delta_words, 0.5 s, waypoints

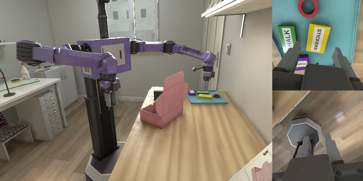R -141 337 791, 0 100 0, -68 0 -74, 32. L 484 400 1142, 0 100 0, -41 0 -91, 71. Base. Camera 1305, -2 33 94, 100 5 0

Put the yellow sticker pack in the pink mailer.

R right 1 tipaway 0 L down 64 tipaway 0 B500500499
